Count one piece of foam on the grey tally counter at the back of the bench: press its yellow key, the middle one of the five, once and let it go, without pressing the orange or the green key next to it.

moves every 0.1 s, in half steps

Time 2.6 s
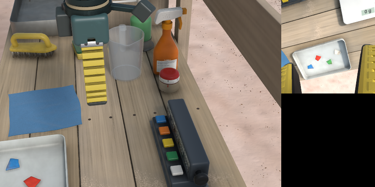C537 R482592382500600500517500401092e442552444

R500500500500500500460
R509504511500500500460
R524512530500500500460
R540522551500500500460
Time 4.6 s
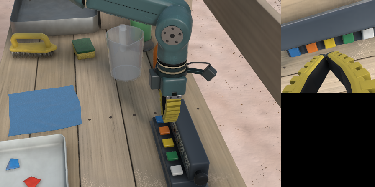C537 R517649427500600500516500401000e451567454

R500516500
R501502499
hold
hold
R500514497
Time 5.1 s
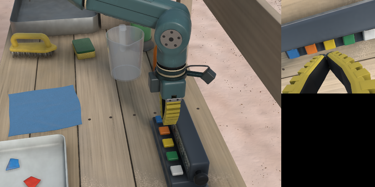C537 R517650427500600500516500401000e451567454

R500538494
R498552496
R499556499
R500550500
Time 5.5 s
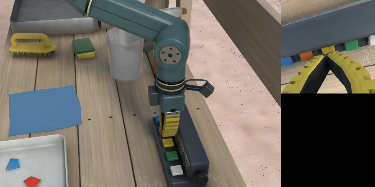C537 R517660426500600500516500401000e455569453

R501540499
R500530500
R500522500
R500514500
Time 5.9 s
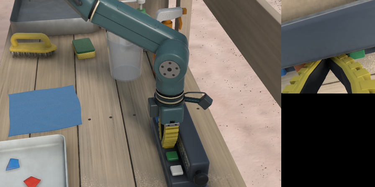C537 R517667426500600500516500401000e458570452

R500510500
R500508500
hold
hold
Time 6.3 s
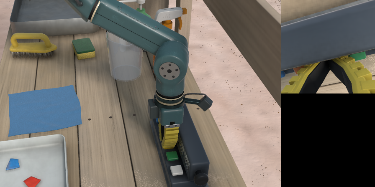C537 R517668426500600500516500401000e459570452

R499488501
R499464501
R497436500
R497414500501500501540
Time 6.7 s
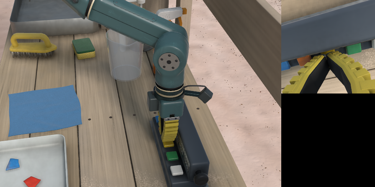C537 R517660426501600500516500401000e454569453

R496404499501500501540
R491404498499500501540
R489418498499500501540
R490440499501500501540
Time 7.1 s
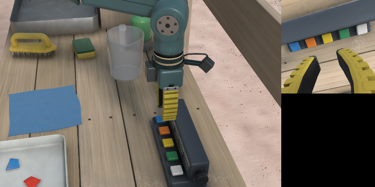C537 R515641426501600500516499401039e447566454

R496468499501500501540
R500488500501502501539
R500498500
R500500500499500501500
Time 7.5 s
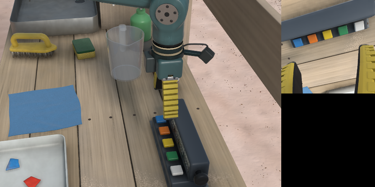C537 R514636426500600501515500401092e446565454

hold
R500500500
hold
hold
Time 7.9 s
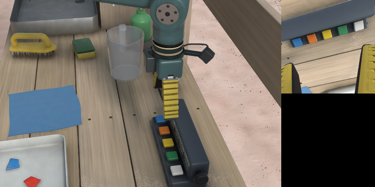C537 R514636426500600500516500401092e446565454

hold
hold
hold
hold
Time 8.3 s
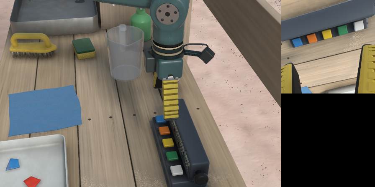C537 R514636426500600500516500401092e446565454

hold
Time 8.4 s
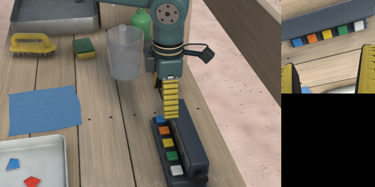C537 R514636426500600500516500401092e446565454

hold
hold
hold
hold
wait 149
done
